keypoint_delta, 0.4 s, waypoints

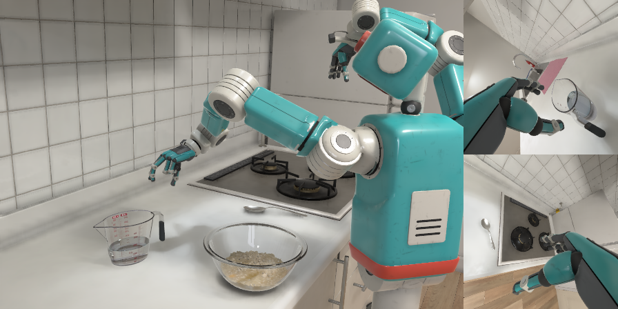R 261 99 1118, 0 100 0, -24 0 97, 63, tips 10 -8 81, 14 69 82, 3 70 83, -8 70 80, -19 69 68. L -146 332 996, -32 92 -22, 70 39 60, 50, tips 10 -1 82, 15 -61 83, 4 -61 83, -6 -26 43, -14 -26 39. Camera 504, 1 26 97, 100 -3 0

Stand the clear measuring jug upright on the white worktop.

R500500500500500500500500500 L491591494495497486500496495t500499500i500501500m500501500r500500500l500500500
